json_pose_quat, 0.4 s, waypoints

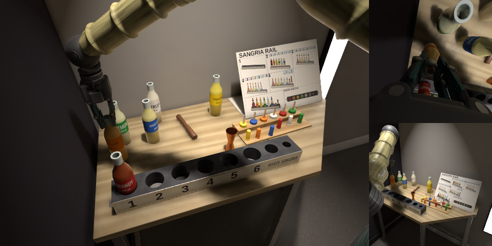R 855 199 201, 0 0 -100, -30 -95 0, 25. Camera 208 276 623, 68 -40 -61, -55 -84 -6
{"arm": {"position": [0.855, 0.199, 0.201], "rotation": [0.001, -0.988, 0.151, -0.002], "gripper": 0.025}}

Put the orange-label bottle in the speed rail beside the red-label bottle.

{"arm": {"position": [0.779, 0.170, 0.273], "rotation": [0.002, -0.988, 0.152, -0.004], "gripper": 0.000}}
